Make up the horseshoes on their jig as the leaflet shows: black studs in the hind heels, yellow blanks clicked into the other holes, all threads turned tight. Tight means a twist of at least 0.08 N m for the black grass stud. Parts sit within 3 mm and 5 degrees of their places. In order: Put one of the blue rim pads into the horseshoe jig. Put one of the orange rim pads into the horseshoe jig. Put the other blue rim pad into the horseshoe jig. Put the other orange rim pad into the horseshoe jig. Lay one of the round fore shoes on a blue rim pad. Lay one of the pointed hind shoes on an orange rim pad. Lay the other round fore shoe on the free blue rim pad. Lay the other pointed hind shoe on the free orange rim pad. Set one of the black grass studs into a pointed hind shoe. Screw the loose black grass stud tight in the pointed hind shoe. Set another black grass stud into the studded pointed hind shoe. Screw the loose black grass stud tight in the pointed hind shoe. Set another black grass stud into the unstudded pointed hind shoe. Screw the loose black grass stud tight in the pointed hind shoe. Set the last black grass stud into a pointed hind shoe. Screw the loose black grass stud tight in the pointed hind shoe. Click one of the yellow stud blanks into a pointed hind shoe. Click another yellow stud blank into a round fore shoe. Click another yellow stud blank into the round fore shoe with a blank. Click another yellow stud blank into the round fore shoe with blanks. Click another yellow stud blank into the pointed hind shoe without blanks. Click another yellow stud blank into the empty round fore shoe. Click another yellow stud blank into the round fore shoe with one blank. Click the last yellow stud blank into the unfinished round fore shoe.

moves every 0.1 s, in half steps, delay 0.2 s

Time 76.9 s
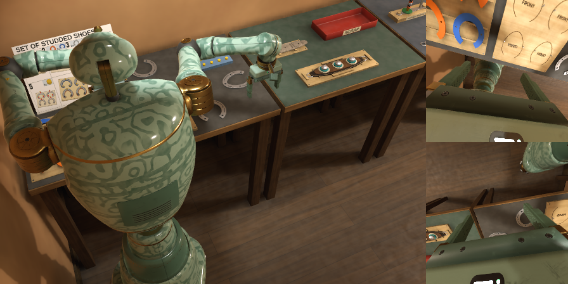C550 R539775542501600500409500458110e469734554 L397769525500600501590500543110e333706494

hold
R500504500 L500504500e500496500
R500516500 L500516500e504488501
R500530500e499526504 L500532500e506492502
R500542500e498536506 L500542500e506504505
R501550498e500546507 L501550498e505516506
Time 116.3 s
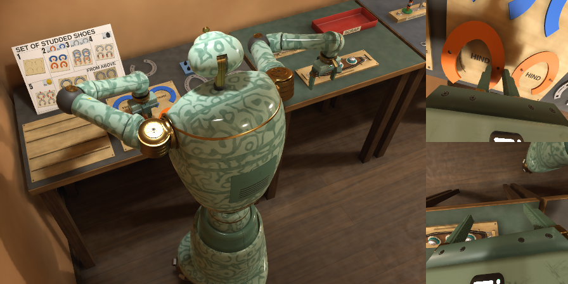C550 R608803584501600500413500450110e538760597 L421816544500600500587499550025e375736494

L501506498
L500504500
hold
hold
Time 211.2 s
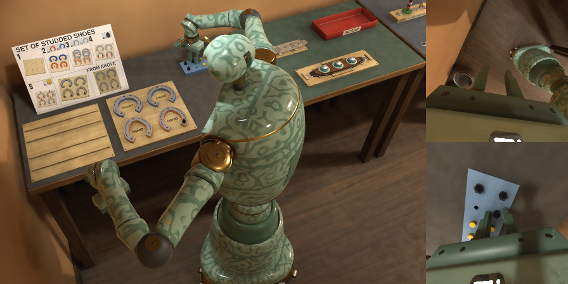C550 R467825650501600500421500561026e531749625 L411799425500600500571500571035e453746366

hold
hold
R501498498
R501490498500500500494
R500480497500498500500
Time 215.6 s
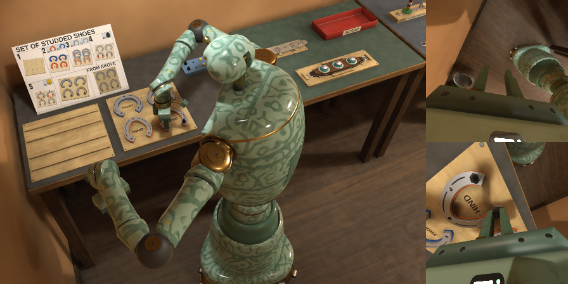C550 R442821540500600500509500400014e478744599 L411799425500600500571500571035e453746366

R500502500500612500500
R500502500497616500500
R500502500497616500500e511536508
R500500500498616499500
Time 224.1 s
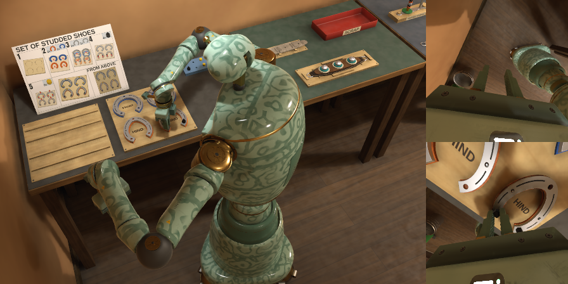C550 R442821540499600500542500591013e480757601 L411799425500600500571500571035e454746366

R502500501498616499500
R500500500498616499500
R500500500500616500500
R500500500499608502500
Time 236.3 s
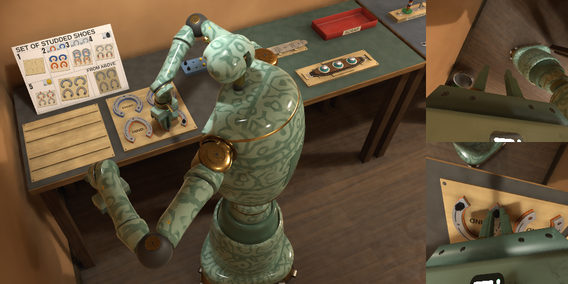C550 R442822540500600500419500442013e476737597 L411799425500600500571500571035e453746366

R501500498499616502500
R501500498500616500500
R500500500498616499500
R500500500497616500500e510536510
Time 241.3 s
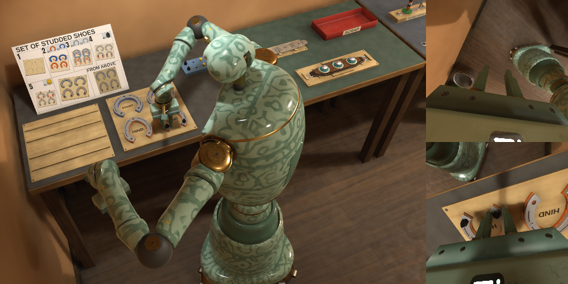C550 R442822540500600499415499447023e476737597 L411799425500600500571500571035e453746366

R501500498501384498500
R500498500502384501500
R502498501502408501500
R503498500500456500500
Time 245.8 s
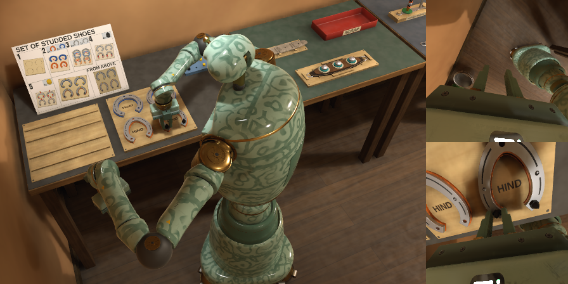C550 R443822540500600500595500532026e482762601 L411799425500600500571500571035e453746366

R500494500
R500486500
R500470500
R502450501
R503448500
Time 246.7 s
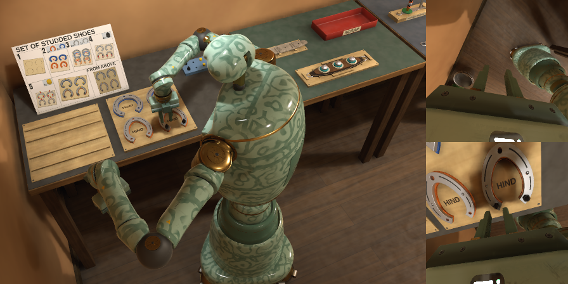C550 R442811540499600500595501532026e481755601 L411799425500600500571500571035e453746366

R502506501
hold
hold
hold
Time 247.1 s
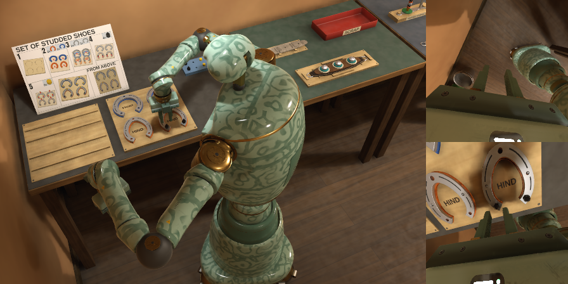C550 R442813540500600500595500532026e481756602 L411799425500600500571500571035e453746366

B501502497
B505507488
B511515476
B516523464
B521529455
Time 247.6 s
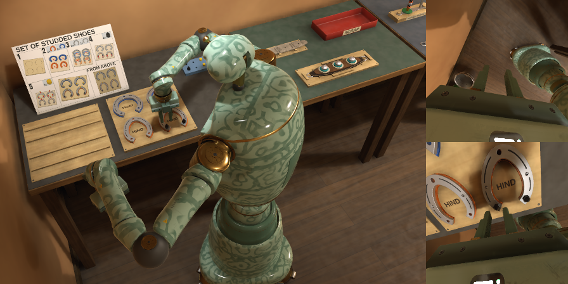C550 R442812542499600500596501529026e482756601 L406799427500600500573500568035e446746366

B525533447
B527536442
B527537441
B527536443
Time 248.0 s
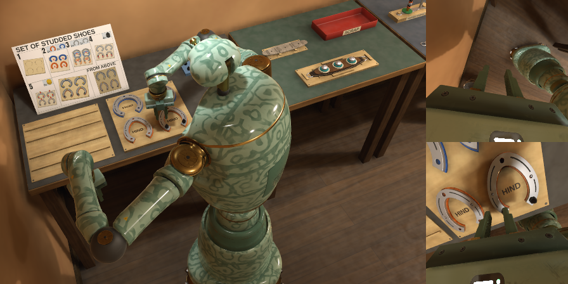C550 R435813546500600500599500511026e485756599 L380799440500600500584500554035e414746372

B525533447
B521528454
B516522463
B511515475
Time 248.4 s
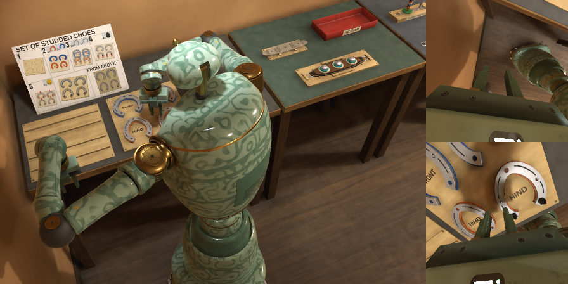C550 R431813551500600500600500498026e488756595 L362799453500600500591500542035e382746383

B505508488
hold
hold
hold
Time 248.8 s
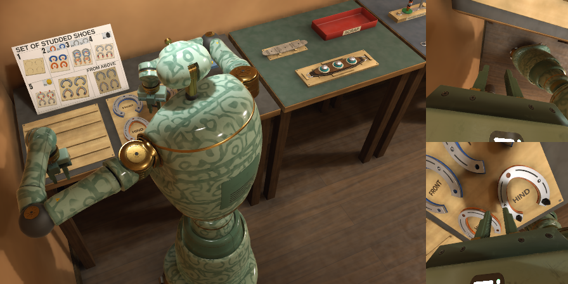C550 R430813553500600500600500493026e489756594 L356799458500600500593500538035e373746388

hold
R502500507500494500500
R508498519500482500500
R521498548500458500500
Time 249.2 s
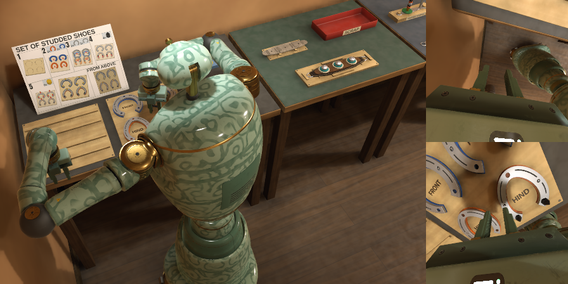C550 R430813553500600500600500495026e490756595 L357799458500600500593500538035e373746387

R531500576500434500500
R540500600500412500500
R545498614500398500500
R547498620503394500500
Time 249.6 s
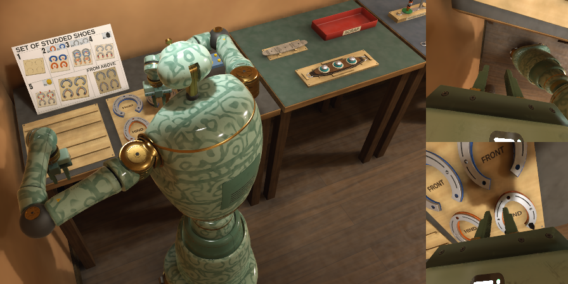C550 R437813572500600500587500548026e502751599 L357799458500600500593500538035e373746387

R549498622503392500500
R547498620501392498500
R547498620501392498500
R547498620502392501500
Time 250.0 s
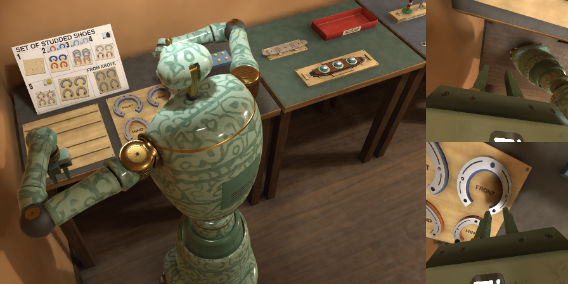C550 R446812595500600500536500593026e517744601 L357799458500600500593500538035e373746387

R548498619502392501500
R548500616503394500500
R543500612503398500500
R536510592503416500500
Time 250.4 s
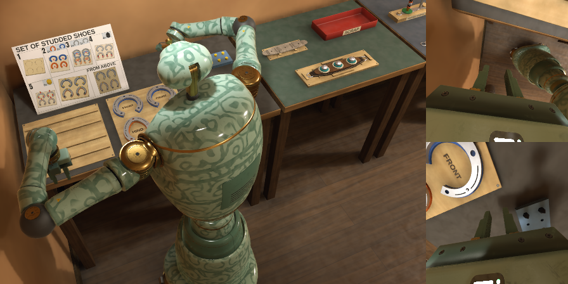C550 R456812621500600499458500591026e524741601 L357799458500600500593500538035e373746387

R527518568503438500500
R515522536501464498500
R505520514501486498500
R499514502
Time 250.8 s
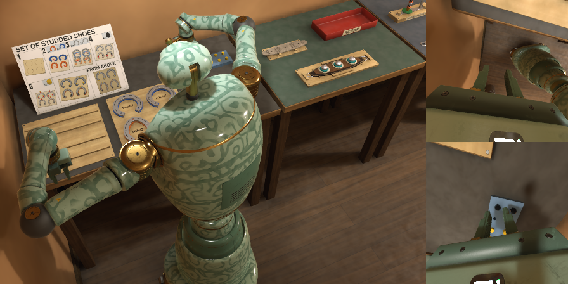C550 R462816637500600499421500561026e522743601 L357799458500600500593500538035e373746387

R500506500
R501502498
hold
hold
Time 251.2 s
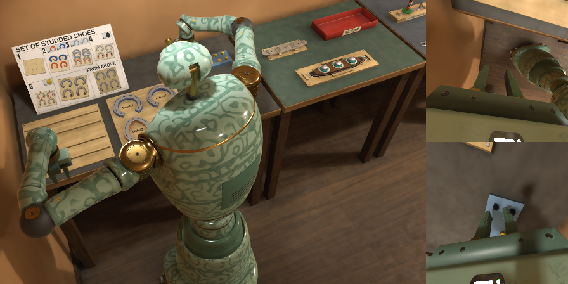C550 R462818637500600500421500561026e522744601 L357799458500600500593500538035e373746387

hold
R500500500
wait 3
R501504496500498500500
R502512494
R501524496
R501532498
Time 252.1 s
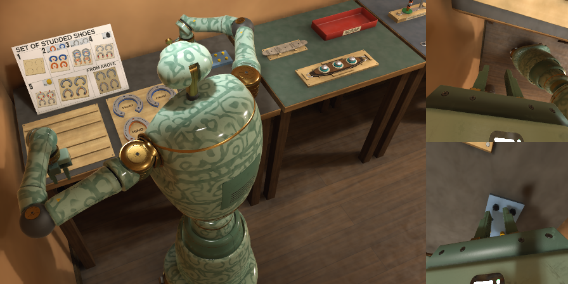C550 R462819636500600500420500560026e522744601 L357799458500600500593500538035e373746387

R500528500
R500518500
hold
hold
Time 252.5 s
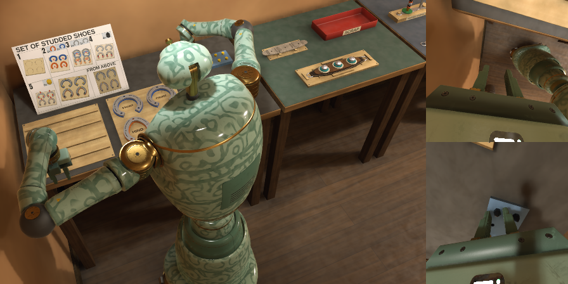C550 R462825636500600500420500560026e521747601 L357799458500600500593500538035e373746387

hold
R500500500500500500483
hold
hold
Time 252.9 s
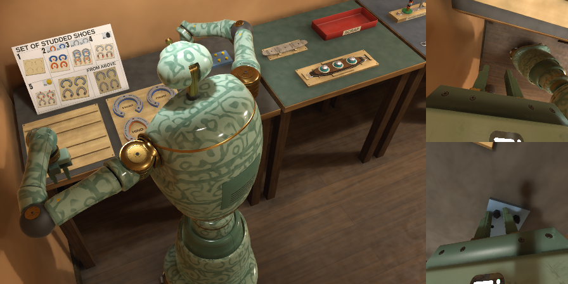C550 R462825636500600500420500560021e520747601 L357799458500600500593500538035e373746387

R501498498
R501494498
R501484498500500500494
R498466489500494500500
R490444473500482500500
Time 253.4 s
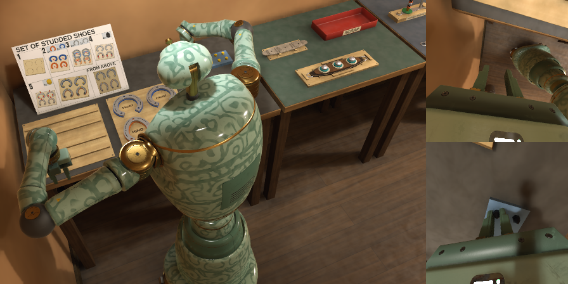C550 R462825636500600500420500560014e521747601 L357799458500600500593500538035e373746387

R479442444500466500500
R468460413500450500500
R459480392500436500500
R456492382500428500500
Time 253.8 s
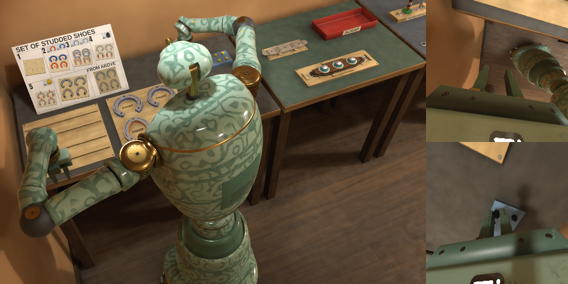C550 R459814627500600501410500544013e524741601 L357799458500600500593500538035e373746387

R454498378498426499500
R454500375498426499500
R454502375498426499500e444486498
R452502374500426500500
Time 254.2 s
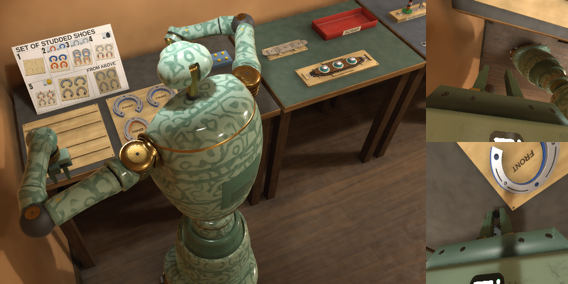C550 R448813599500600501401500486013e518738601 L357799458500600500593500538035e373746387

R452500374500426500500
R454498375497424500500
R453500377497424500500
R454500375500426500500
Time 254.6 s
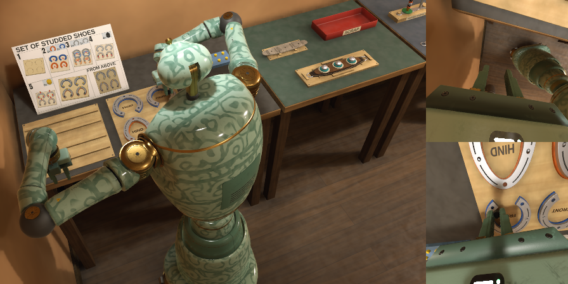C550 R439813572500600501424501436013e502736598 L357799458500600500593500538035e373746387

R454500375500426500500
R453500377497428500500
R459502392497436500500
R469508414500450500500
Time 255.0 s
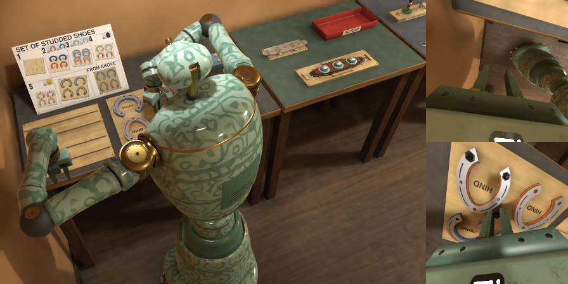C550 R429813545500600501469501405013e481734590 L357799458500600500593500538035e373746387

R481514443499466502500
R490518473499484502500
R498518493
R500512500
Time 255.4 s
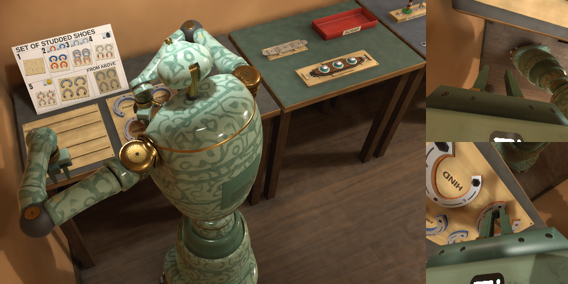C550 R424815532500600500495500400013e470735583 L357799458500600500593500538035e373746387

R500506500500500500500
R500502500
R500502500
hold
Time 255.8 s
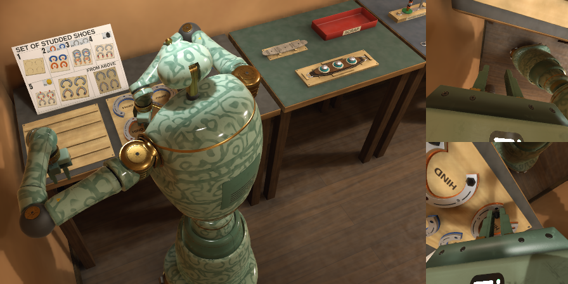C550 R424818532500600500496500400013e469737582 L357799458500600500593500538035e373746387

hold
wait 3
R502506501
R502512501
R500512500
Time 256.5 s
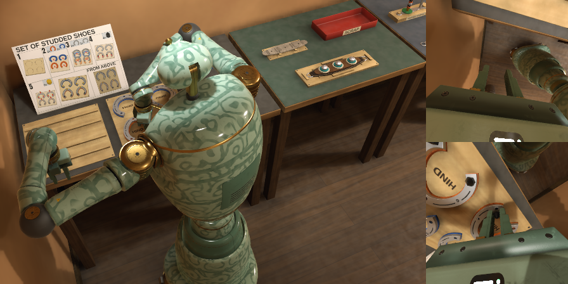C550 R424818532500600500496500400013e469737582 L357799458500600500593500538035e373746387

R500510500
R500508500
R501508498500508500500
R503504500500548500500
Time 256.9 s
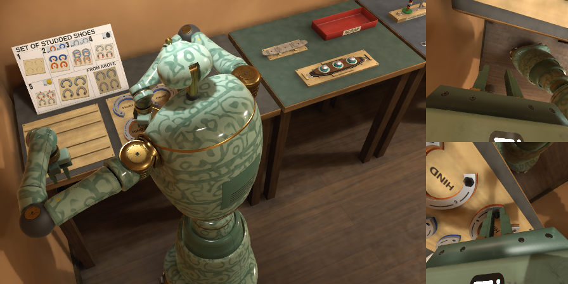C550 R424821532500600500496500400014e469739582 L357799458500600500593500538035e373746387

R503502500500590500500
R501502498500610500500
R500502500499616502500
R500502500499616502500e508540506
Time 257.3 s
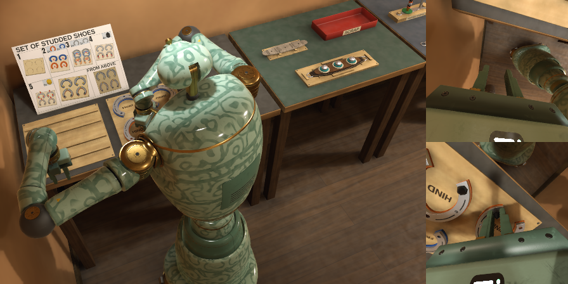C550 R424821532500600501453500412013e469742583 L357799458500600500593500538035e373746387

R500502500497616500500
R500502500497616500500
R500502500500616500500
R500502500500616500500
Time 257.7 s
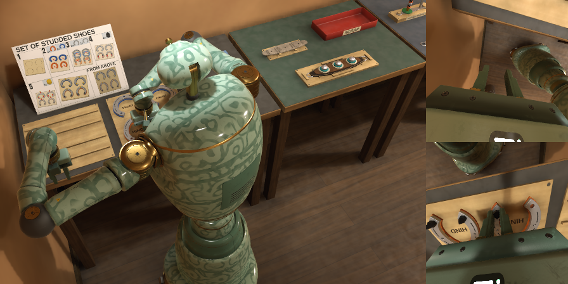C550 R424821532500600500402500478013e471750584 L357799458500600500593500538035e373745387

R500502500499616502500
R500502500499616502500e510546500
R500502500499616502500
R500502500499616502500
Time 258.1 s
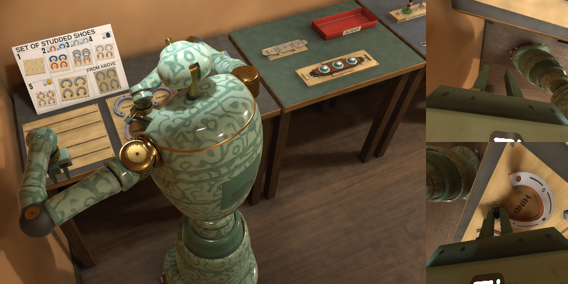C550 R424821532500600500420500560013e473757585 L357799458500600500593500538035e373745387

R501502498499614502500
R500502500499614502500
R500502500499616502500
R500502500500616500500
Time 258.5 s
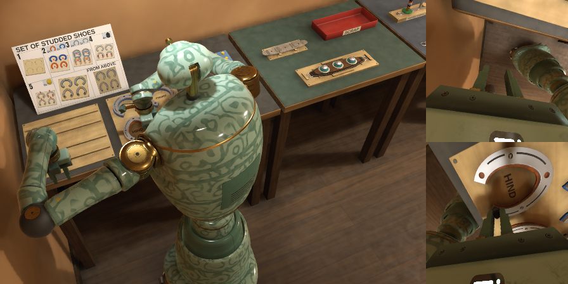C550 R424821532500600500494500600013e475765584 L357799458500600500593500538035e373746387

R502502501500614500500e504514498
R503502500499614502500e502502501
R503502500499616502500e502502501
R503500500498616499500e501504498
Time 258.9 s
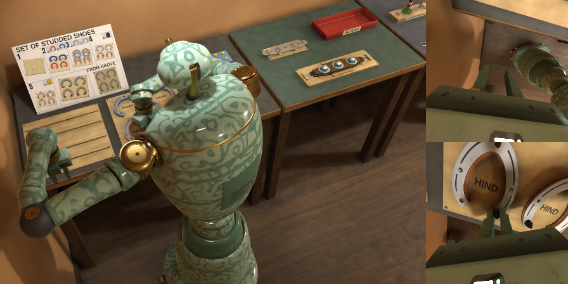C550 R424821532500600500572500570013e475769583 L357799458500600500593500538035e373746387

R503500500498614499500e501502498
R501500498500614500500e500500500
R501500498500608500500e499496502
R501500498499568502500
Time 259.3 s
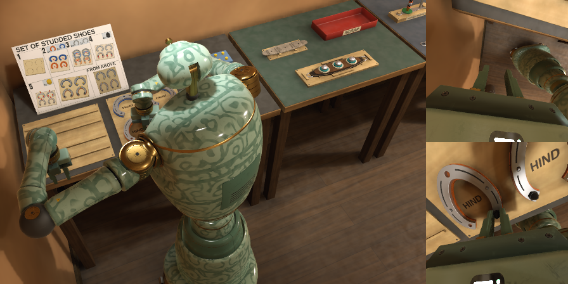C550 R424821532500600500598500480013e475769583 L357799458500600500593500538035e373745387

R501500498500524500500
hold
hold
R500500500500500500510
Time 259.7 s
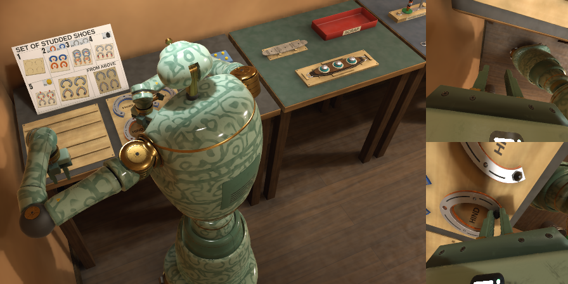C550 R424821532500600500588500452013e475769583 L357799458500600500593500538035e373746387

hold
hold
hold
R503500500500492500500
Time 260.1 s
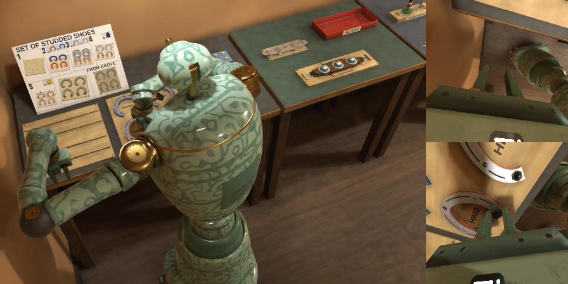C550 R424822532500600500588500452023e475769583 L357799458500600500593500538035e373746387

R503500500500450500500
R500498500500408500500
R500498500500388500500
R500498500500384500500
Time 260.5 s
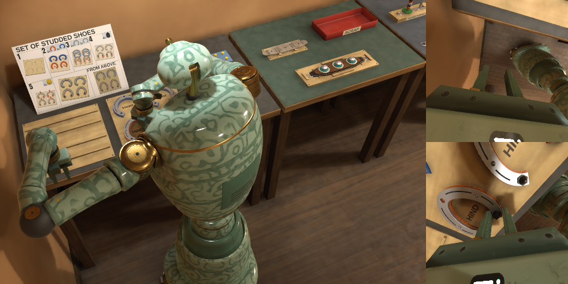C550 R424822532500600500599500485023e475766584 L357799458500600500593500538035e373746387

R500498500500384500500
R501498498500384500500
R501498498500384500500
R500498500500384500500
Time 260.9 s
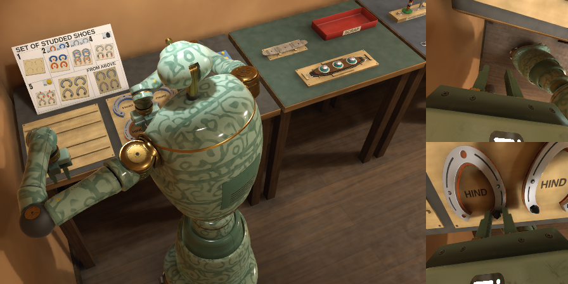C550 R424822532500600500575500566023e473757585 L357799458500600500593500538035e373746387

R500498500500384500500
R500498500500384500500
R500498500500384500500
R500498500500384500500
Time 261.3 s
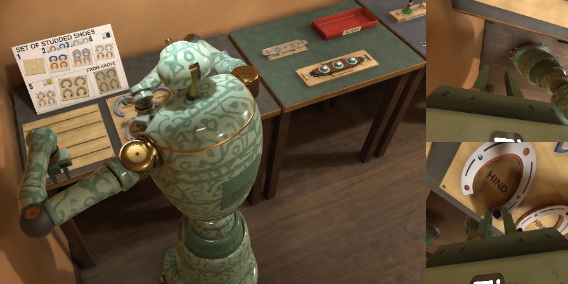C550 R424821532500600500497500600023e471749584 L357799458500600500593500538035e373746387

R501498498500384500500
R501500498500384500500
R501500498500384500500
R500498500500384500500
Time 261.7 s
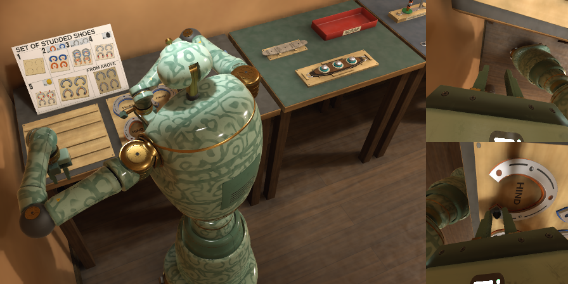C550 R424821532500600500422500562023e469742583 L357799458500600500593500538035e373746387

R500498500500384500500
R500498500500384500500
R501498498500384500500
R503498500502384501500
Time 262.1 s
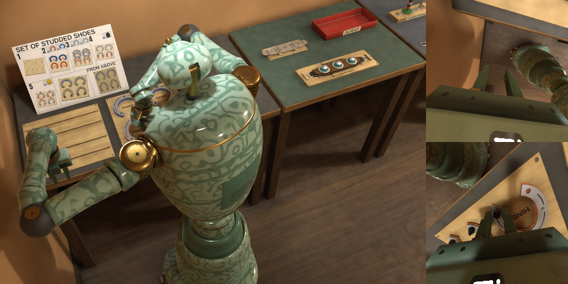C550 R424821532500600500405500470023e468736581 L357799458500600500593500538035e373746387

R500498500502382501500
R500498500501384498500
R500500500501384498500
R500498500500392500500
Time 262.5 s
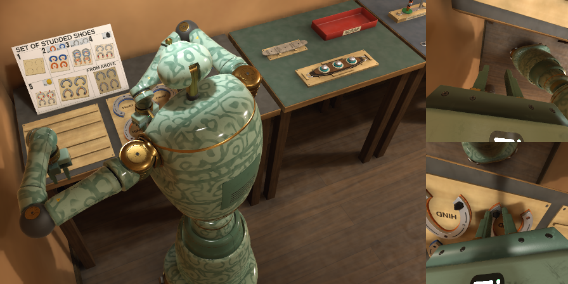C550 R424821532500600500462500408023e467731579 L357799458500600500593500538035e373746387

R501498498500432500500
R501498498500476500500
R500500500
hold
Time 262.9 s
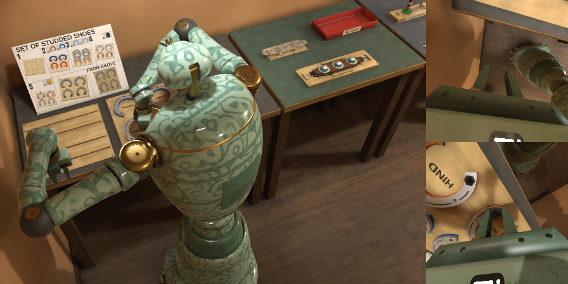C550 R424821532500600500502500400023e466729578 L357799458500600500593500538035e373746387

hold
hold
R501498498500500500485
hold
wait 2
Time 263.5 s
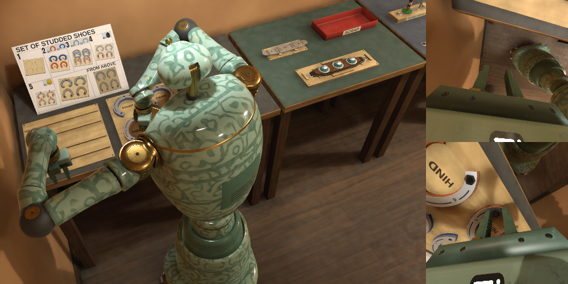C550 R424821532500600500502500400014e466729578 L357799458500600500593500538035e373746387

R501500498500526500494
R503500500500572500500
R503500500500604500500
R501500498500616500500
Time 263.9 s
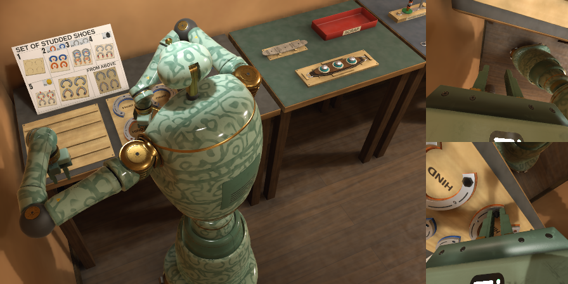C550 R424821532500600500478500402013e466730578 L357799458500600500593500538035e373746387

R501500498497618500500
R501500498497616500500
R501500498500616500500
R501500498500618500500
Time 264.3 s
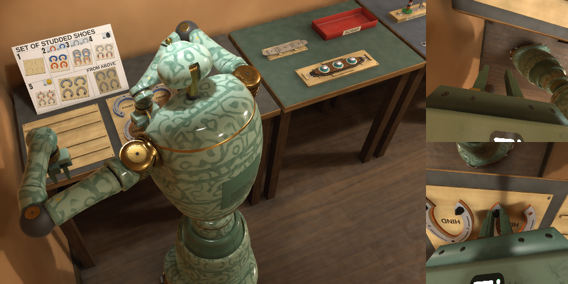C550 R424821533500600501407500463013e467734580 L357799458500600500593500538035e373746387

R501500498497618500500e509534512
R501500498497616500500
R501500498499616502500
R501500498499616502500
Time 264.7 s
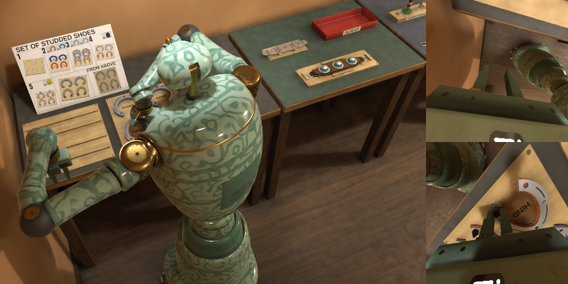C550 R424821532501600500408500538013e469739582 L357799458500600500593500538035e373745387

R501500498499616502500
R501500498499618502500
R500500500499616502500
R500500500499616502500
